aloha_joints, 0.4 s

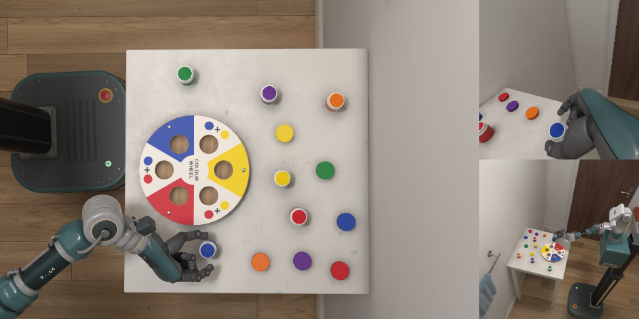R joints -6 49 -22 121 -15 -78 142, 487 -321 56, 74 10 -67, 12 -99 -1, 31, tips 15 15 125, 15 78 126, 6 43 75, -10 40 66, -22 39 60. Torso joints 695. Camera 589 -172 1052, -2 3 -100, 100 -4 -3
[-0.099, 0.852, -0.379, 2.117, -0.260, -1.364, 2.483, 0.32, 0.015, 0.015, 0.125, 0.015, 0.078, 0.126, 0.006, 0.043, 0.075, -0.010, 0.040, 0.066, -0.022, 0.039, 0.060, 0.695]

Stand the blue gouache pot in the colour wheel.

[-0.108, 0.829, -0.398, 2.067, -0.297, -1.323, 2.508, 0.22, 0.015, 0.021, 0.125, 0.015, 0.070, 0.126, 0.006, 0.043, 0.075, -0.010, 0.041, 0.066, -0.021, 0.039, 0.060, 0.695]
